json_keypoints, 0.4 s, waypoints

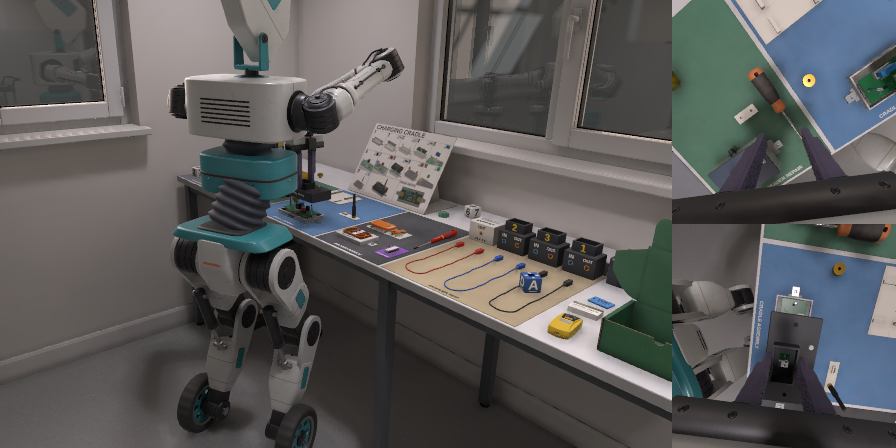R 275 -64 130, 0 -1 -100, 91 -41 0, 39. L 433 174 97, 0 0 -100, -78 -62 0, 57. Base. Camera -1330 -955 614, 85 41 -32, 44 -90 2
{"right": {"points": [275.7, -62.8, 249.8, 248.3, -51.8, 129.8, 302.4, -76.3, 129.9]}, "left": {"points": [433.1, 173.6, 216.9, 403.2, 149.7, 96.8, 463.3, 197.7, 96.9]}, "base": [0.0, 0.0, 0.000]}

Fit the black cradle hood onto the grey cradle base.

{"right": {"points": [275.8, -61.8, 242.1, 251.3, -51.3, 122.1, 299.7, -73.2, 122.1]}, "left": {"points": [432.7, 173.6, 217.0, 403.0, 150.0, 96.9, 463.2, 197.9, 97.2]}}
